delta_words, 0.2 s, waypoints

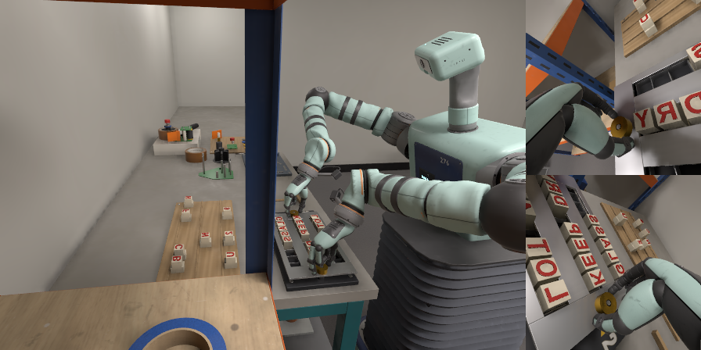R 104 434 785, 0 100 0, -83 0 -56, 20, tips 12 16 104, 13 61 105, 5 36 58. L 141 434 537, 0 100 0, 81 0 59, 19, tips 14 -18 104, 12 -64 105, 5 -36 55. Base. Camera 470, 1 37 93, 100 -2 0

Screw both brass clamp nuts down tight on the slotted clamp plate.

R away 1 tipaway 0 close 5t501505500i500495500m500500505 L right 1 tipaway 0 close 4t499496500i500505500m500499508 B500500500
